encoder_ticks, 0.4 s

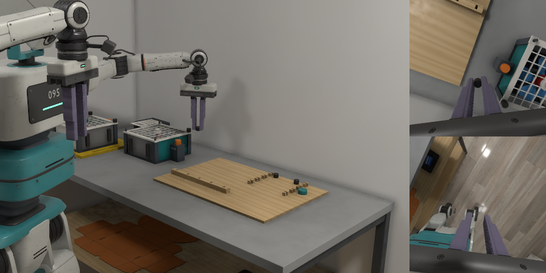R joints 137 44 -98 113 -50 100 -110, 329 -174 1189, 0 0 -100, 0 -100 0, 26. L joints 82 99 -78 75 -90 95 -108, 289 687 990, 0 0 -100, -100 -9 0, 17. Torso joints 391. Base. Camera 1005 -1182 1521, -33 90 -27, 94 35 2
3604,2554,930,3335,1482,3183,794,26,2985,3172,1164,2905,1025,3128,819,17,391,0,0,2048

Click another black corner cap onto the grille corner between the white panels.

3604,2554,929,3334,1482,3184,794,26,3007,3268,1135,2794,1020,3129,769,0,391,0,0,2048
